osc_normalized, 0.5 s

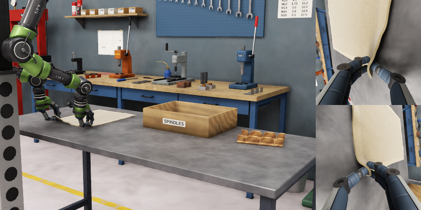R 295 -176 28, 66 31 -68, 72 0 70, 0, tips 0 -7 145, 12 4 147, -12 4 148. L 296 71 27, 70 0 -72, -72 0 -70, 0, tips 0 10 145, 12 -5 147, -12 -5 147. Base. Camera -1070 -1598 458, 80 58 -17, 59 -81 0

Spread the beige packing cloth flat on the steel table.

[0.006, -0.005, -0.003, 0.000, 0.000, 0.000, 1.00, 0.000, -0.065, 0.031, 0.000, 0.058, 0.022, 0.000, 0.064, 0.024, 0.002, -0.006, 0.002, 0.000, 0.000, 0.000, 1.00, 0.000, 0.059, 0.031, 0.000, -0.057, 0.026, 0.000, -0.059, 0.025, 0.000, 0.000, 0.000]
